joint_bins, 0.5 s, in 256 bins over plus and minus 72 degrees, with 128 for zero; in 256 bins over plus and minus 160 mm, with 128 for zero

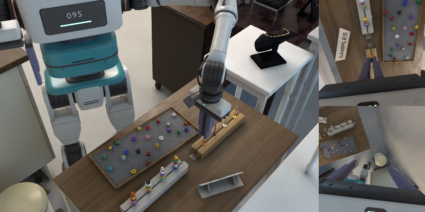R joints 142 36 -114 89 -50 100 -132, 425 -200 384, 0 0 -100, 0 -100 0, 128. L joints 109 51 -122 88 -77 73 -30, 506 329 93, 0 0 -100, -89 -45 0, 12. Torso joints 390. Camera 1153 -35 966, -66 21 -72, 30 95 0

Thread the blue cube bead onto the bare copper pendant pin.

128 128 128 128 128 128 128 255 121 127 127 127 125 122 129 15 128
